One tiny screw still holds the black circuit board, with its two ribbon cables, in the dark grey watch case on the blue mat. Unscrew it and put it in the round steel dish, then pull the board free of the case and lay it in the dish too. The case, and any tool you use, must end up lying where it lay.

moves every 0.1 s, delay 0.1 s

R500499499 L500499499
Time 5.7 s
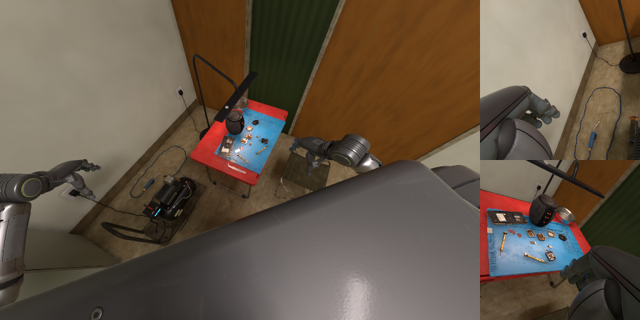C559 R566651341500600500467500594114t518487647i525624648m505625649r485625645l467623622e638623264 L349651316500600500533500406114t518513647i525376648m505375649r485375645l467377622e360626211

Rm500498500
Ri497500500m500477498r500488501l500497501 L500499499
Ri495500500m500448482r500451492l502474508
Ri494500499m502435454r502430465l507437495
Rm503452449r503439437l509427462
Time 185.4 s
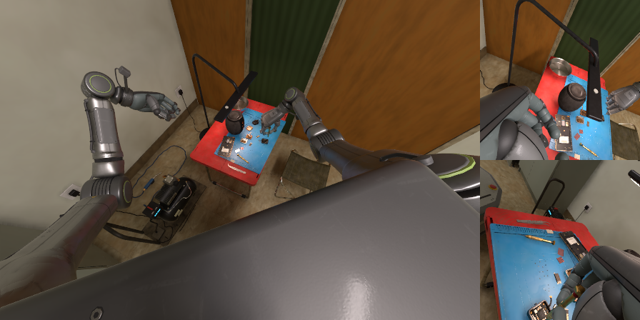C559 R541682405500600500402500481000t521543628i522564630m508554574r488552566l474550560e583622334 L436616370574559469492462408010t521464628i521424630m507448588r488452579l475453571e399618289

R502498499500550501500t500506497i501494496
R502498499501553501500t501507497i502493496
R501498499501553501500t501508496i502492495
R501498499501553501500t501510495i502491495
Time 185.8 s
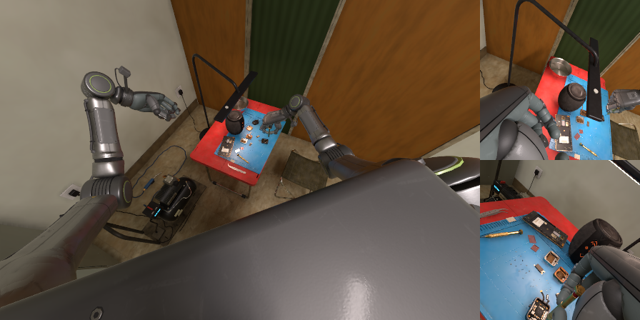C559 R542682405501600499406501534000t521543628i523564630m508554574r488552566l474550560e591630320 L436616370574559469492462408010t521464628i521424630m507448588r488452579l475453571e399618289

R501498500501552501500i501490494
R501498500501552500500
R501498501501552500500t502510495
R501498500501553500500
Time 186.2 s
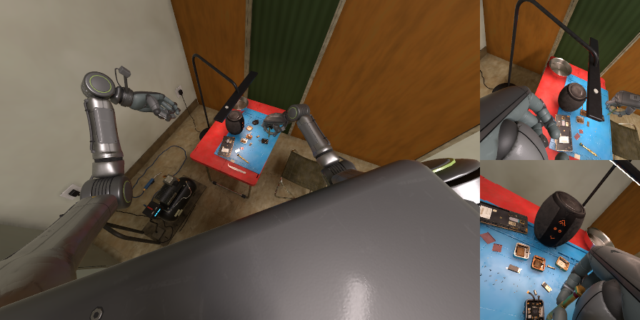C559 R542682405500600499437501578000t520543628i522564630m508554574r488552566l474550560e591638310 L436616371574559469492462408010t521464628i521424630m507448588r488452579l475453571e399618290

R502498500501554500500
R502498500501556499500
R502498501501559499500
R502499501501562498500
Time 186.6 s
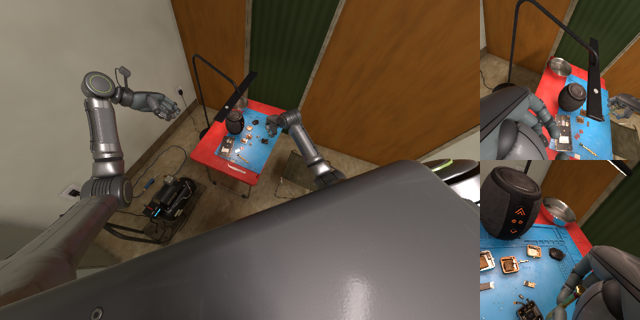C559 R543682405499600498483501598000t521543628i522564630m508554574r488552566l474550560e585642305 L436616371574559469492462408010t521464628i521424630m507448588r488452579l475453571e399618290

R502498501501565498500
R502498500500567498500
R502498500500568498500
R502498500500568498500
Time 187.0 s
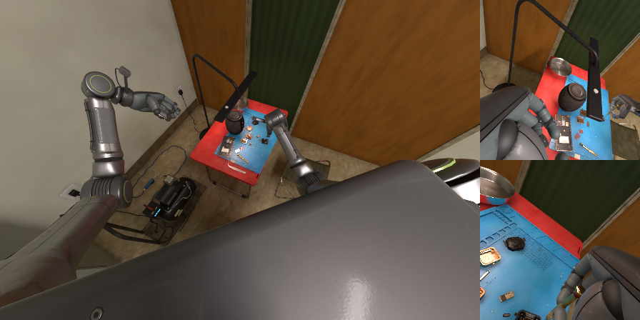C559 R544682406498600499548502588000t521543628i522564630m508554574r488552566l474550560e569645305 L436616371574559469492462408010t521464628i521424630m507448588r488452579l475453571e399618290

R502498500500568498500
R502497500500563497500
R501497500499555497500
R501497499499541498500
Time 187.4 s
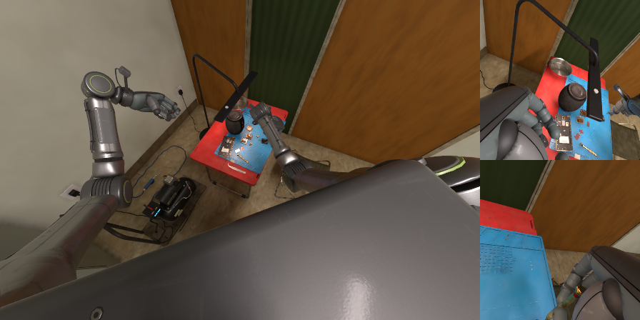C559 R545683406498600500593502536000t521543628i522564630m508554574r488552566l474550560e556640315 L436616371574559469492462408010t521464628i521424630m507448588r488452579l475453571e399618290

R501497499499525498500
hold
hold
Rt501507497i501493497
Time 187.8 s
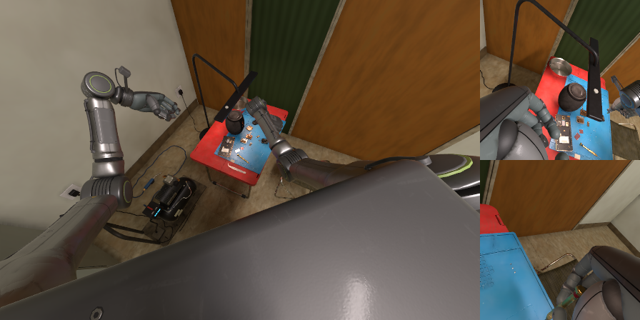C559 R545682406500600500600500508000t521543628i522564630m508554574r488552566l474550560e551634324 L436616370574559469492462408010t521464628i521424630m507448588r488452579l475453571e399618289

Rt501505498i501496498
hold
R499500499
R498502499
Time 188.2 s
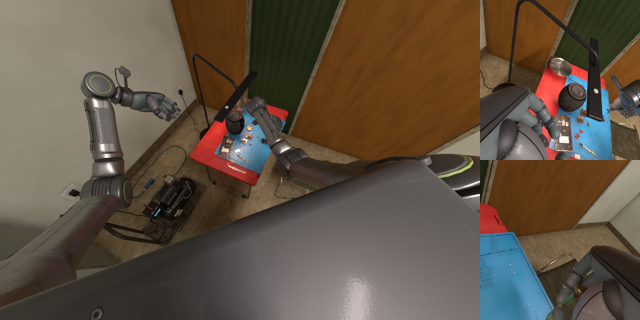C559 R545682406500600500600500508000t521543628i522565630m508554574r488552566l474550560e550633324 L436616370574559469492462408010t521464628i521424630m507448588r488452579l475453571e399618289

R498504500
R498506500
R498505500
R499505499
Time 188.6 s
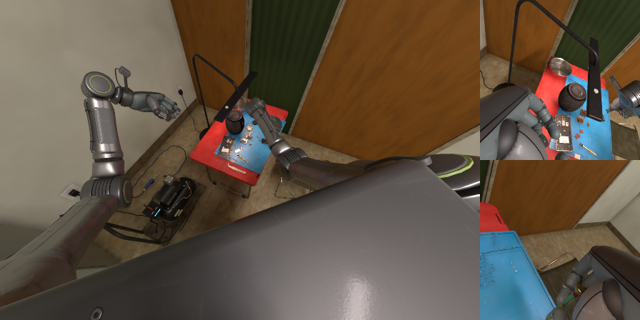C559 R544684406500600500600500508000t521543628i522565630m508554574r488552566l474550560e550633324 L436616370574559469492462408010t521464628i521424630m507448588r488452579l475453571e399618290

hold
hold
hold
hold
hold
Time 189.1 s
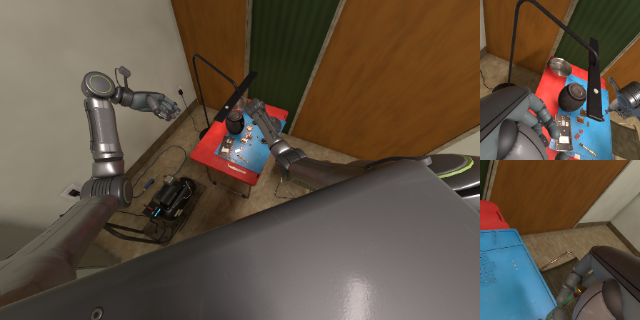C559 R544685406500600500600500508000t521543628i522565630m508554574r488552566l474550560e550633324 L436616370574559469492462408010t521464628i521424630m507448588r488452579l475453571e399618290

R500500500
R500501500
R500502500
hold
R500501499
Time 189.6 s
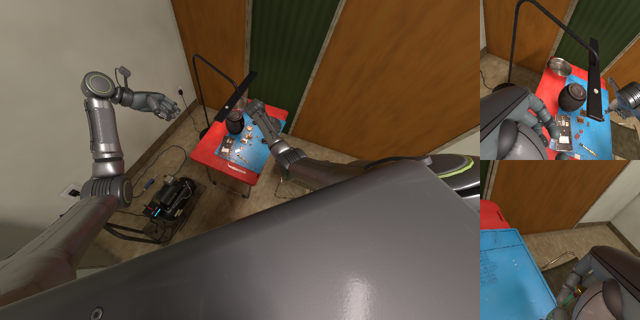C559 R544686406500600500600500508000t521543628i522565630m508554574r488552566l474550560e549633324 L436616370574559469492462408010t521464628i521424630m507448588r488452579l475453571e399618290

hold
R500501499
hold
R500502499
R500502499i501495498
R500499499t501507497i501493497
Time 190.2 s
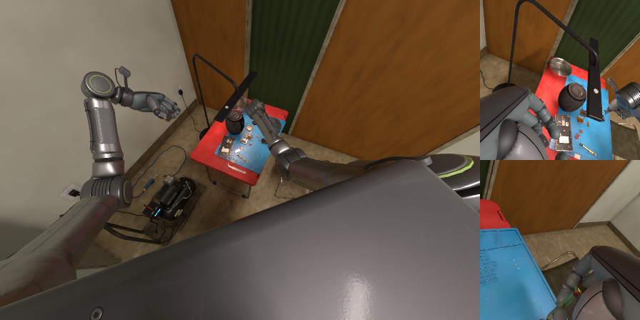C559 R544686407500600500600500508000t521543628i522565630m508554574r488552566l474550560e549633324 L436616370574559469492462408010t521464628i521424630m507448588r488452579l475453571e399618290

hold
hold
hold
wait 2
R501499499500499500500
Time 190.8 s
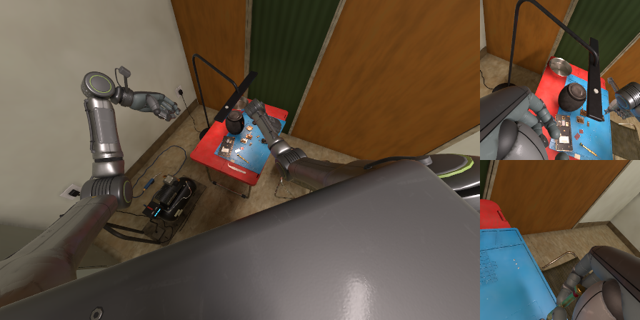C559 R544686407500600500600500508000t521543628i522565630m508554574r488552566l474550560e549633324 L436616370574559469492462408010t521464628i521424630m507448588r488452579l475453571e399618290

R500500500500490500500
R500500500500480500500
R499501500500471500500t501508496i501493496
R499501501501466500500t501509496i501492495
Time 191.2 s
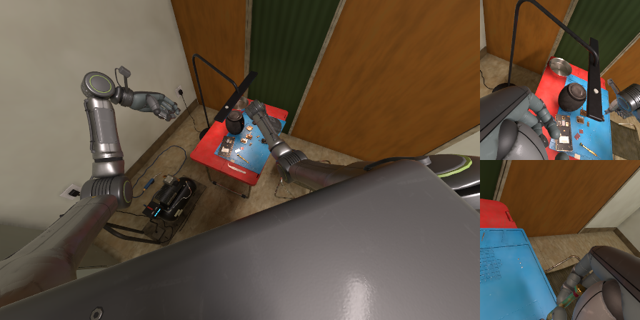C559 R544686407500600499597500523000t521543628i522565630m508554574r488552566l474550560e551636321 L436616370574559469492462408010t521464628i521424630m507448588r488452579l475453571e399618290

R499500501501464500500t501510496i502491495
R499500501501463500500i502490495
R498501500500463500500t502510495
R498501500500463500500
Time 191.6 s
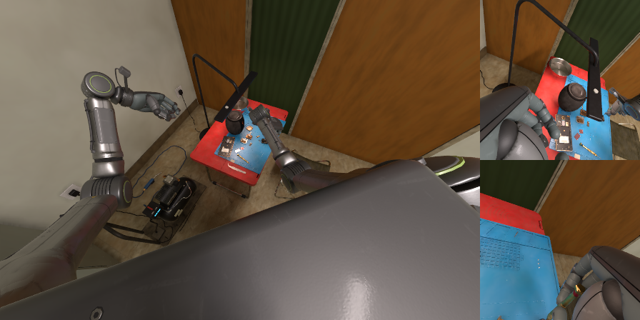C559 R544686408500600500582500558000t521543628i522565630m508554574r488552566l474550560e556641313 L436616371574559469492462408010t521464628i521424630m507448588r488452579l475453571e399618290

R498501500500463500500
R499501500501463500500
R498501500501463500500
R499501499501463500500
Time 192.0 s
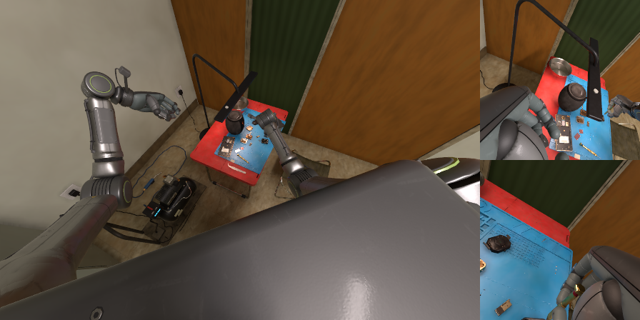C559 R543686408501600499554500584000t521543627i522565630m508554574r488552566l474550560e563644307 L436616371574559469492462408010t521464628i521424630m507448588r488452579l475453571e399618290

R499501499501463501500
R498501499501463501500
R498501499500463501500
R498501499500463501500
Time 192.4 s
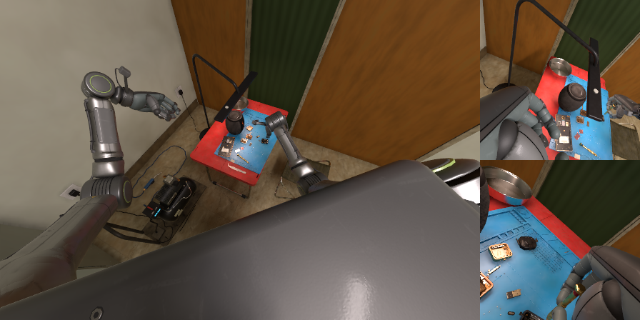C559 R542686408501600500517500598000t521543627i522565630m508554574r488552566l474550560e573645304 L436616371574559469492462408010t521464628i521424630m507448588r488452579l475453571e399618290

R499501499500463500500
R499501498501464501500
R499501498501464501500
R499501498500464501500
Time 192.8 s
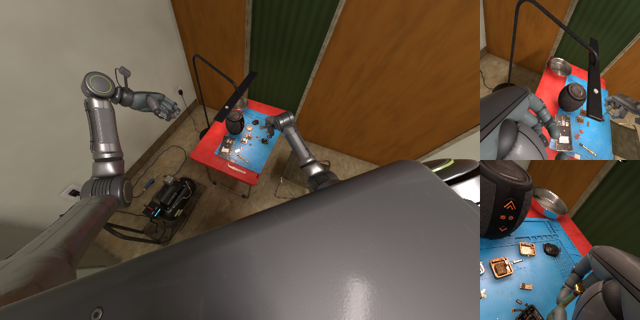C559 R542686408501600500479500598000t521543627i522565630m508554574r488552566l474550560e581643305 L436616371574559469492462408010t521464628i521424630m507448588r488452579l475453571e399618290

R499501498500463501500
R499501498500463501500
R499501498500463501500
R499501498500463501500
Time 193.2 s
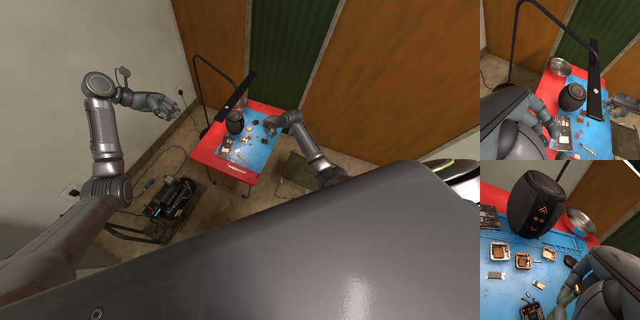C559 R541686408501600500444500583000t521543627i522565630m508554574r488552566l474550560e588639309 L436616371574559469492462408010t521464628i521424630m507448588r488452579l475453571e399618290

R499501498500463501500
R499500498500463500500
R499500498500464501500
R499500497500464501500
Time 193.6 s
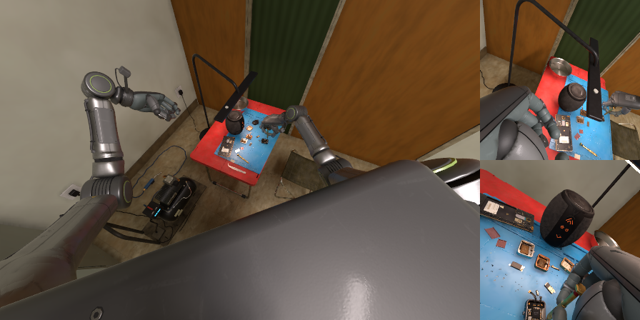C559 R541686407501600500417501555000t521543627i522565630m508554574r488552566l474550560e590634316 L436616371574559469492462408010t521464628i521424630m507448588r488452579l475453571e399618290

R500501497500463501500
R500501497500463500500
R499501497500463500500
R499500497500463500500
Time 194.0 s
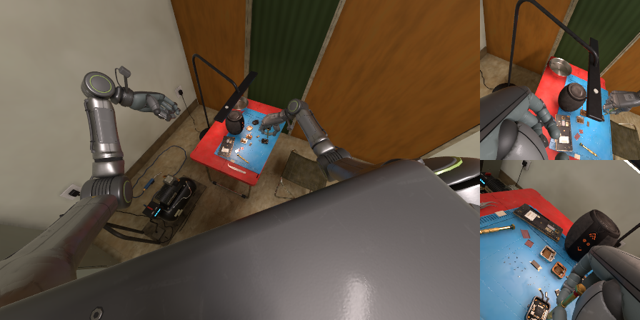C559 R541686407501600501403500524000t521543627i522565630m508554574r488552566l474550560e588630322 L436616371574559469492462408010t521464628i521424630m507448588r488452579l475453571e399618290

R500500497500463500500
R500500497500463500500
R500500497499463501500
R500500497499464500500
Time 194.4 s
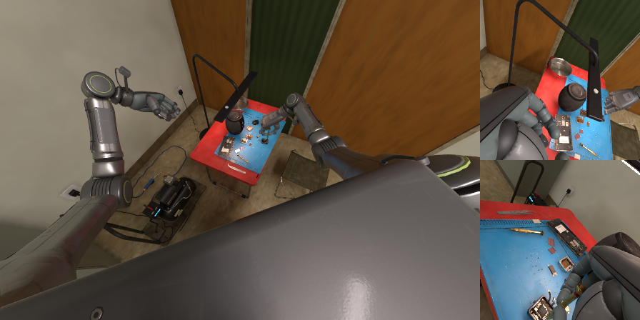C559 R541686406500600501401501486000t521543627i522565630m508554574r488552566l474550560e583624331 L436616371574559469492462408010t521464628i521424630m507448588r488452579l475453571e399618290

R499500497499473500500
hold
R499500498500492500500
R500500498500497500500
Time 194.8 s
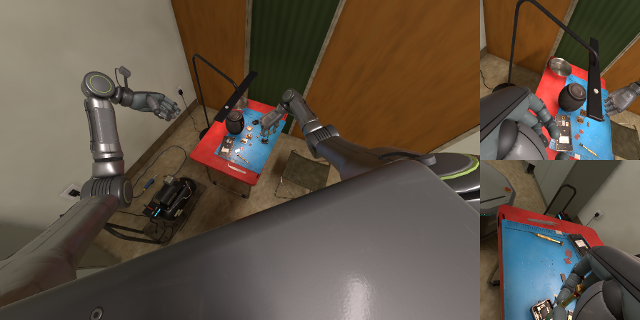C559 R541686405500600501409500459000t521543627i522565630m508554574r488552566l474550560e576618340 L436616371574559469492462408010t521464628i521424630m507448588r488452579l475453571e399618290

hold
hold
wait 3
R500499499
R500498499
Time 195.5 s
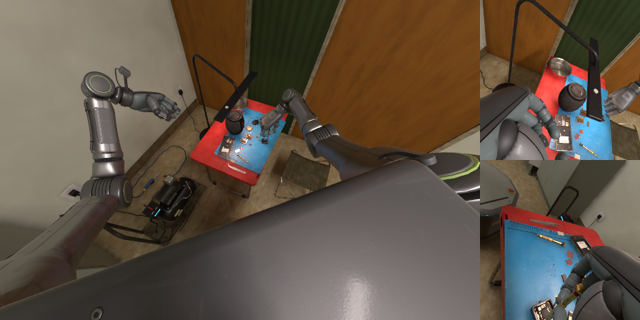C559 R541686405500600501409500458000t521543627i522565630m508554574r488552566l474550560e576618340 L436616370574559469492462408010t521464628i521424630m507448588r488452579l475453571e399618290

R500497499
R499495499
R499493499500501500500t501508496i502491495
R500489500500508500500t500505498i501494497
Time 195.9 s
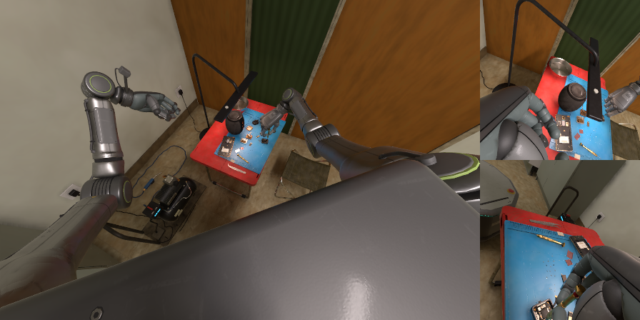C559 R541686405500600500409500458000t521543628i522564630m508554574r488552566l474550560e576618340 L436616370574559469492462408010t521464628i521424630m507448588r488452579l475453571e399618289

R501486500500516500500i501495497
R501488499500528500500
R501492499500537500500
R501496498500545500500i501494497
